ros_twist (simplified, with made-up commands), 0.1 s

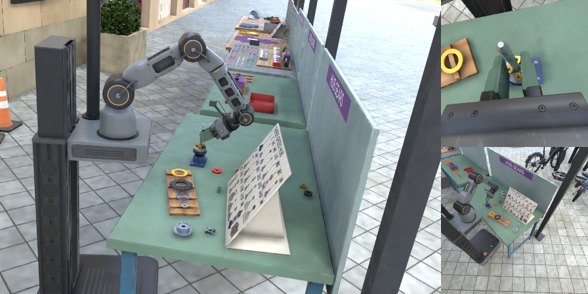R 397 54 970, -79 17 -59, 20 98 0, 19. Base. Camera 227 -1645 1617, 13 92 -37, 99 -10 11

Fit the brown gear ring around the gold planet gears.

twist: {linear: {x: 0.084, y: -0.023, z: 0.044}, angular: {x: 0.01, y: -0.01, z: -0.09}}
gripper: {position: 0.059}
cmd_vel: {linear: {x: 0.000, y: 0.000}, angular: {z: 0.00}}
